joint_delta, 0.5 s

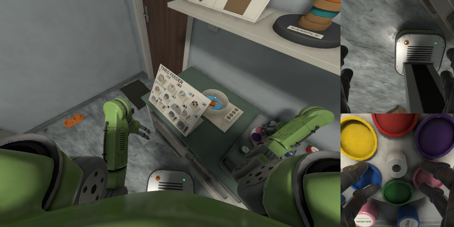R joints 53 26 18 67 124 142 25, 387 -611 55, 0 0 -100, 70 72 0, 70, tips 18 -47 147, 18 39 147, -18 39 147, -18 -37 146. L joints 3 -64 90 90 111 159 -163, 325 211 129, 0 0 -100, 0 -100 0, 126, tips 18 74 147, 18 -74 147, -18 -74 147, -18 74 147. Torso joints 699. Base. Camera 101 2 731, 53 3 -85, 6 -100 0

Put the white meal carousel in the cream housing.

R500501500499499501499473t500512499i500486499m500485499r500512499 B500500500
